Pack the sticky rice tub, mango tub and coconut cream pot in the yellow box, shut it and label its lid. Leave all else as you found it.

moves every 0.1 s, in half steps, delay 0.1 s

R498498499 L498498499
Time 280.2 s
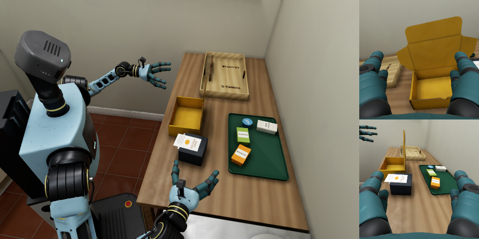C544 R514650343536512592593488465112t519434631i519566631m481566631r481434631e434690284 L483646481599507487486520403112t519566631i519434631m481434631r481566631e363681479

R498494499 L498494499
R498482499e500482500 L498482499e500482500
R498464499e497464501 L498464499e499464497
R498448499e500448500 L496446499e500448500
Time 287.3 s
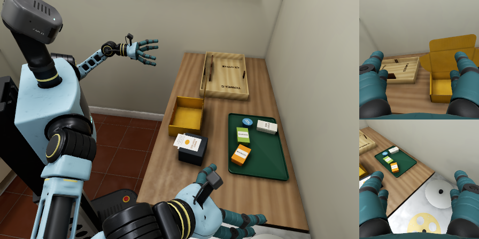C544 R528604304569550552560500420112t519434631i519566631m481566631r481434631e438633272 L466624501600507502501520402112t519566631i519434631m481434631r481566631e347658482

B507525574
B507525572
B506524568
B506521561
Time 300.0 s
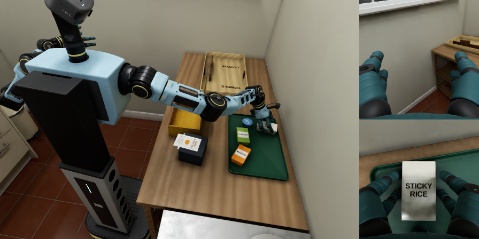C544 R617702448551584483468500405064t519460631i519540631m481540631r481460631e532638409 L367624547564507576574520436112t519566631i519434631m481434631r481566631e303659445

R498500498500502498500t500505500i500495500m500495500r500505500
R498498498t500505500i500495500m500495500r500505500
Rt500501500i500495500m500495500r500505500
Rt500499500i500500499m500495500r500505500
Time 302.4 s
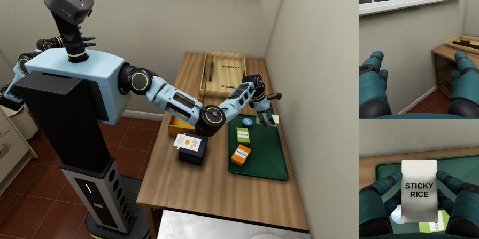C544 R607678436553584488476501403053t519466631i519535631m481533631r481467631e527636387 L367624547564507576574520436112t519566631i519434631m481434631r481566631e303658445

hold
hold
hold
hold
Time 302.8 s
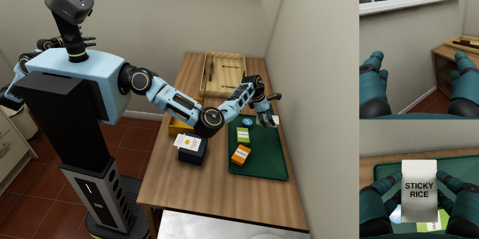C544 R607677435553584487476500403053t519466631i519535631m481533631r481467631e526636386 L368624547564507576574520436112t519566631i519434631m481434631r481566631e303658445

hold
R496496498
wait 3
B500501498
B501506491
B502513480
B503520468
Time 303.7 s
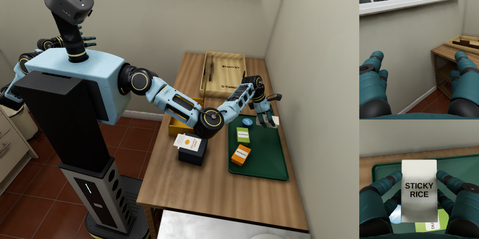C544 R607678433553584487475500403053t519466631i519535631m481533631r481467631e525637385 L369624548565507576573520435112t519566631i519434631m481434631r481566631e303658447

B504526458
B505531448
B506536440
B507541433
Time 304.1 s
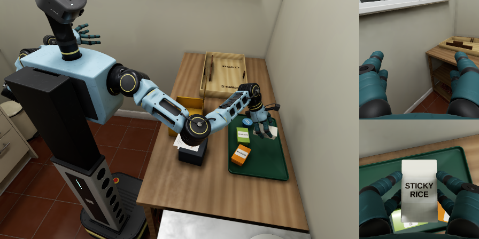C544 R598677414551584480464500407053t519466631i519535631m481533631r481467631e511637375 L375624556574507567565520427112t519566631i519434631m481434631r481566631e298658463

B508544428
B509546424
B509547422
B509548422
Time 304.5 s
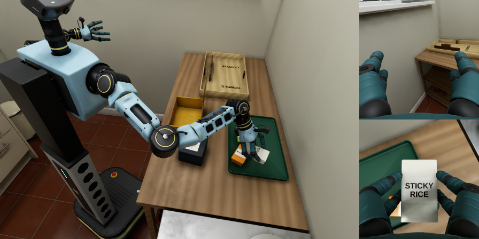C544 R577677381546584470445500417053t519466631i519535631m481533631r481467631e484637362 L390624568586507550548520414112t519566631i519434631m481434631r481566631e295658494

B508547424
B508545426
B508541431
B507538437
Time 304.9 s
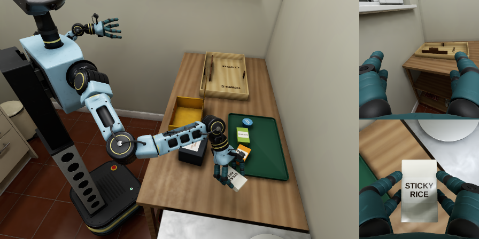C544 R547677353537584460427500432053t519466631i519535631m481533631r481467631e452637356 L408624578596507528526520406112t519566631i519434631m481434631r481566631e299658528

B506533445
B504528454
B503522464
B502516475
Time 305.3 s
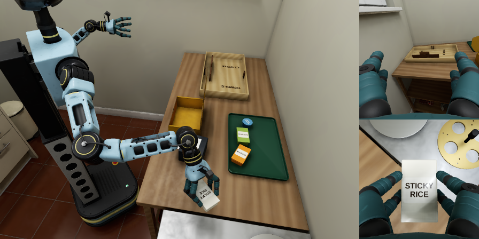C544 R521677337530584454416500445053t519466631i519535631m481533631r481467631e429637355 L423624582599507512510520403112t519566631i519434631m481434631r481566631e307658551

B501508486
hold
hold
hold
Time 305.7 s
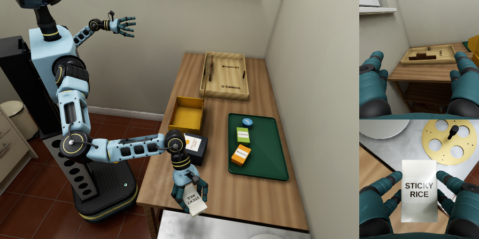C544 R513677333528584453414500450053t519466631i519535631m481533631r481467631e422637356 L427624583600507507505520402112t519566631i519434631m481434631r481566631e310658558

hold
hold
E501500
E516500
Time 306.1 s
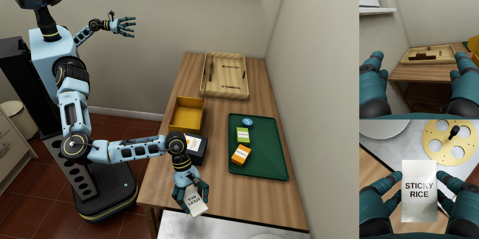C544 R513677332528584453414500450053t519466631i519535631m481533631r481467631e422637356 L427624582600507507505520402112t519566631i519434631m481434631r481566631e310658557

E545500
E578500
E601500
E604500
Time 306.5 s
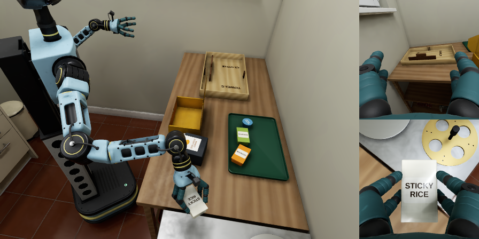C544 R513677332528584453414500450053t519466631i519535631m481533631r481467631e422637356 L427624582600507507505520402112t519566631i519434631m481434631r481566631e310658557

E586500
E554500
hold
hold
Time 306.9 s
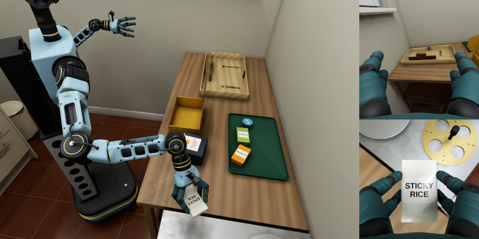C544 R513677332528584453414500450053t519466631i519535631m481533631r481467631e422637356 L427624582600507507505520402112t519566631i519434631m481434631r481566631e310658557

hold
hold
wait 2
R494496513500498500500
R492492529500494500500
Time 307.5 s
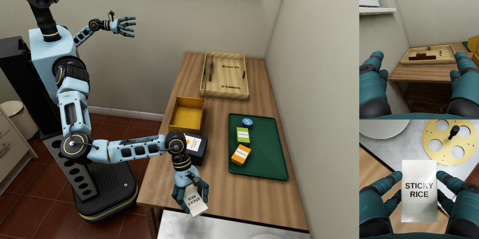C544 R513677332528584453414500450053t519466631i519535631m481533631r481467631e422637356 L427624582600507507505520402112t519566631i519434631m481434631r481566631e310658557

R487488554500490500500
R482484579500484500500
R476482606500480500500e482510498
R474480624500476500500e486506498
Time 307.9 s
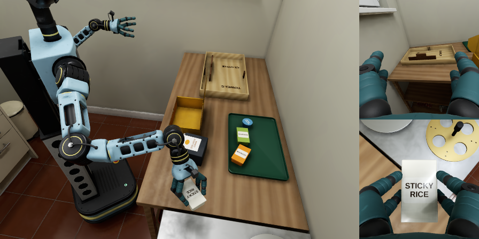C544 R512676340530584454416500445053t519466631i519535631m481533631r481467631e420638356 L427624582600507507505520402112t519566631i519434631m481434631r481566631e310658557

R473480635502474500500e494500499
R476482636502472500500e504496499
R478484638502472502500e514490500
R480488638500472502500e529484502
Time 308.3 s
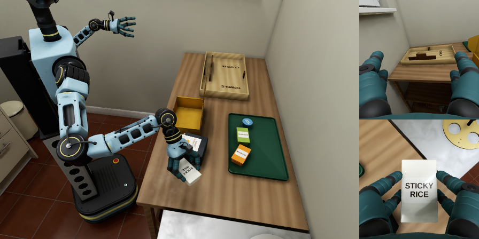C544 R508673362537583459425500433053t519466631i519535631m481533631r481467631e418639355 L427624582600507507505520402112t519566631i519434631m481434631r481566631e310658557

R484490639502472502500e543474504
R488496641502472502500e554472509
R492500640502472502500e561494522
R494502640502472500500e563518538
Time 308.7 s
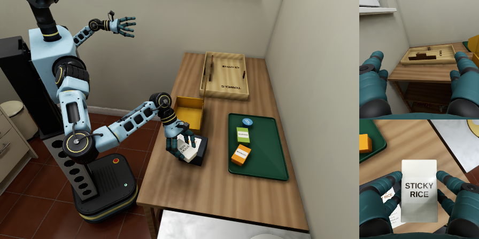C544 R506671386543583465437500422053t519466631i519535631m481533631r481467631e424635356 L427624582600507507505520402112t519566631i519434631m481434631r481566631e310658557

R498504639502472500500e565536550
R502504641502472500500e566542560
R504508641502472500500i500485497e566548572
R506508640502470500500
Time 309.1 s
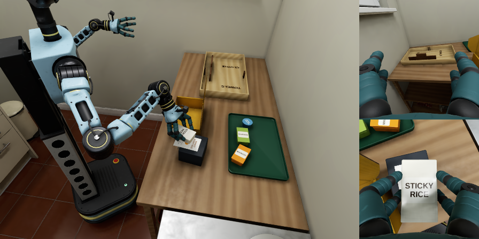C544 R506673410548583472450499413053t519466631i519535631m481533631r481467631e436639364 L427624582600507507505520402112t519566631i519434631m481434631r481566631e310658557

R507510642502470500500
R507510642502470500500
R507510644502470500500
R506510640502472500500
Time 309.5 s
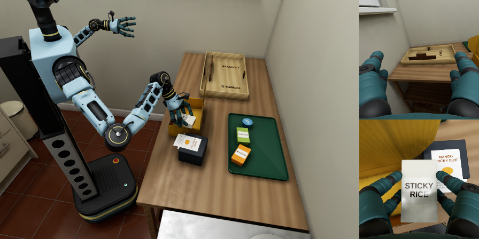C544 R507675434551584481465500406053t519466631i519535631m481533631r481467631e445649379 L427624582600507507505520402112t519566631i519434631m481434631r481566631e310658557

R505508630502474500500e535524594
R505506612502476500500e529514581
R503504584502482500500e520506560
R502504558502488500500
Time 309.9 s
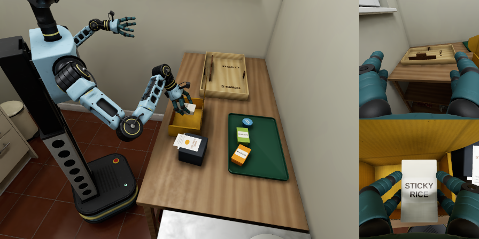C544 R509677456553584489480500402053t519466631i519535631m481533631r481467631e452654395 L427624582600507507505520402112t519566631i519434631m481434631r481566631e310659557

R500502532
hold
R498498502500498500500
hold
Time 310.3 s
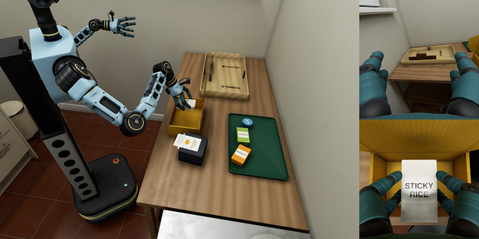C544 R509677464554584492485500401053t519466631i519535631m481533631r481467631e453655401 L427624582600507507505520402112t519566631i519434631m481434631r481566631e309659557

hold
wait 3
R499498496
hold
R499500496
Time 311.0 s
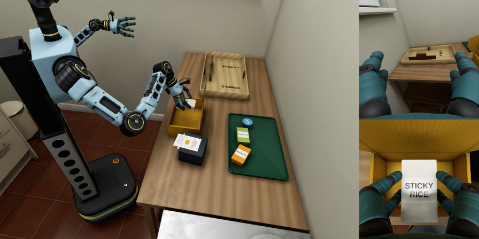C544 R509677464554584492485500401053t519466631i519535631m481533631r481467631e453654401 L427624582600507507505520402112t519566631i519434631m481434631r481566631e310659557

hold
hold
hold
R502504498
R508512497
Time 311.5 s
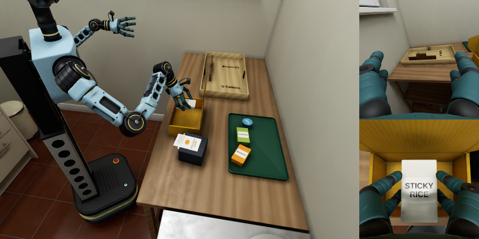C544 R510678464554584492485500401053t519466631i519535631m481533631r481467631e453655401 L427624582600507507505520402112t519566631i519434631m481434631r481566631e310659557

R514528496
R516544496502500498500
R512560496
R508572497
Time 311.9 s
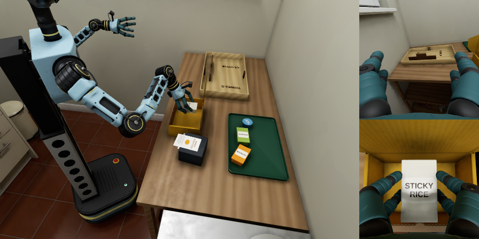C544 R512683464554584492485500401053t519466631i519535631m481533631r481467631e452655400 L427624582600507507505520402112t519566631i519434631m481434631r481566631e310659557

R504576497e469536510
R500574498e458546520
R496562499500500500500e457546524
R496548499e462538521
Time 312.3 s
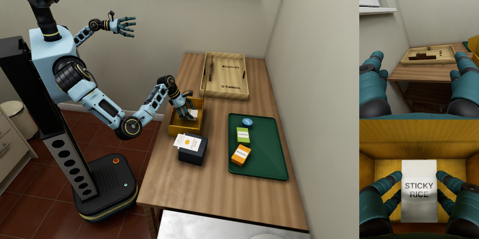C544 R513696463554584492485500401053t519466631i519535631m481533631r481467631e447661401 L427624582600507507505520402112t519566631i519434631m481434631r481566631e310658557

R496532499
R498520500
R498510498
Rt500506499i500489498m500490498r500510498
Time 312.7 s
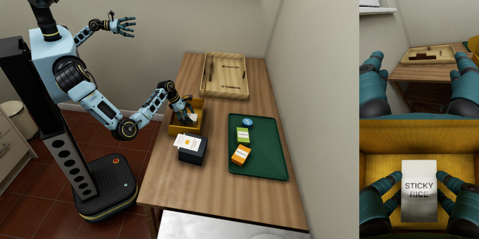C544 R513702463554584492485500401053t519466631i519535631m481533631r481467631e442666404 L427624582600507507505520402112t519566631i519434631m481434631r481566631e310659557

R498498498t500502500i500496500m500496500r500503500
R498494498t500499500i500501500m500501500r500499500
Rt500497500i500503500m500503500r500497500
Rt500495500i500505500m500505500r500495500
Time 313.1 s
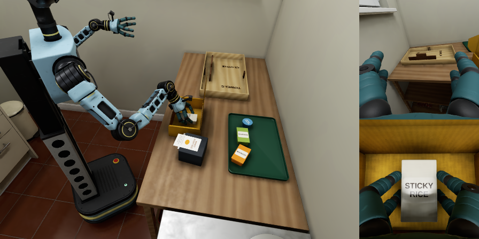C544 R513702463554584492485500401056t519464631i519536631m481534631r481466631e442666404 L427624582600507507505520402112t519566631i519434631m481434631r481566631e310659557

Rt500495500i500505500m500507500r500494500
Rt500497500i500503500m500505500
Ri500501500
Rr500499500
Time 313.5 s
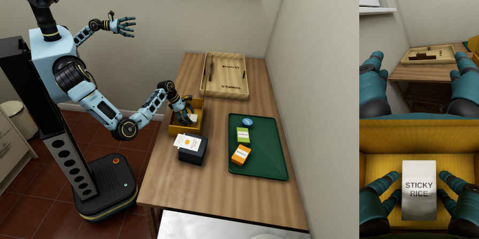C544 R513702463554584492485500401065t519459631i519540631m481540631r481460631e442666404 L427624582600507507505520402112t519566631i519434631m481434631r481566631e310658557

R500494498t500501500
R500486498
R500470498
R498452498
R498432498500502500500
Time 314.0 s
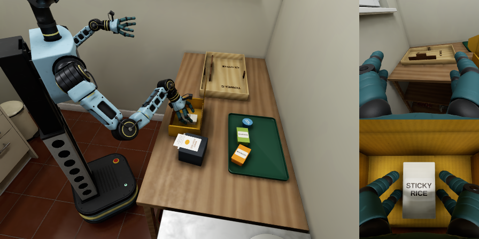C544 R513699463554584492485500401064t519460631i519540631m481540631r481460631e443665404 L427624582600507507505520402112t519566631i519434631m481434631r481566631e310659557

R496414497500506502500
R492404487503510506500t500488500i500511500m500512500r500488500e525480509
R486406470505514507500t500479500i500523500m500523500r500477500
R479420444505520509500t500480500
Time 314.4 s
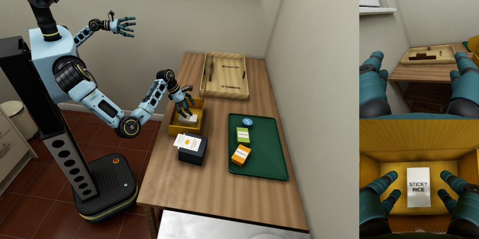C544 R512684462553585491482501402075t519454631i519545631m481546631r481455631e446663405 L427624582600507507505520402112t519566631i519434631m481434631r481566631e310658557

R471442417506524511500
R466466396506524513500
R464488380508524513500t500498500
R465500369506524513500t500499500e457500417
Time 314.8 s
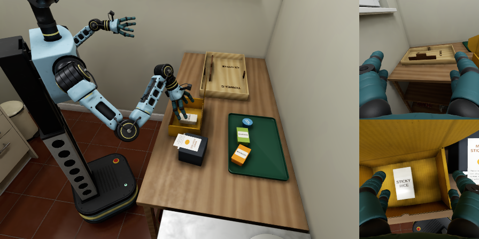C544 R507675449546588489469504405109t519438631i519563631m481563631r481438631e446662400 L427624582600507507505520402112t519566631i519434631m481434631r481566631e310658557

R468504365506524513500e451496418
R476504364506526513500e452494426
R488502364506526513500e453494438
R502500365506526513500e463490450
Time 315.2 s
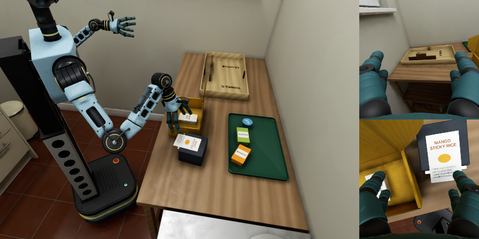C544 R502676426537592487456505410110t519437631i519563631m481563631r481437631e437662386 L427624582600507507505520402112t519566631i519434631m481434631r481566631e310658557

R517498365506526515500e477486461
R531494369506526515500e496480470
R546490373506526513500e515472478
R559488377506526513500
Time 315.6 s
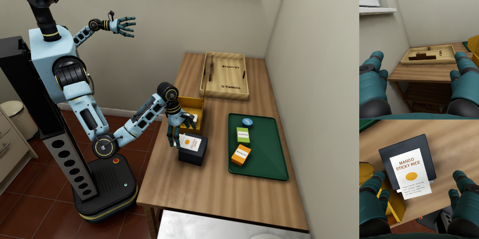C544 R506675404527595487443505418110t519437631i519563631m481563631r481437631e432660378 L427624582600507507505520402112t519566631i519434631m481434631r481566631e310658557

R571484382506526511500
R578482387506526511500
R585482392504524512500
R581482399503522510500
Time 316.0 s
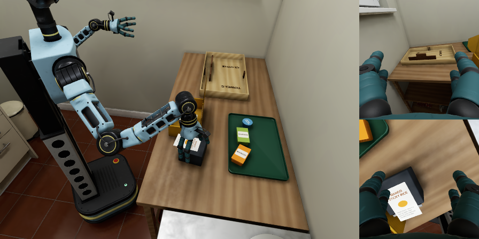C544 R518673384517598488431503428110t519437631i519563631m481563631r481437631e439653377 L427624582600507507505520402112t519566631i519434631m481434631r481566631e310659557

R575484408503520508500
R561486423503516506500
R543488444503512504500
R526490464500508500500
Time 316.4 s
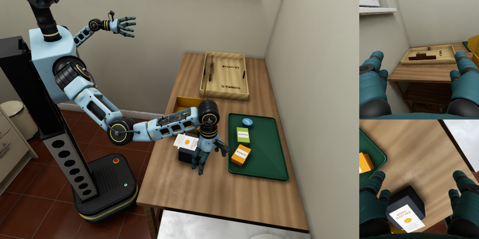C544 R530671369509599489423500436110t519437631i519563631m481563631r481437631e451641379 L427624582600507507505520402112t519566631i519434631m481434631r481566631e310659557

R512494480
hold
hold
hold
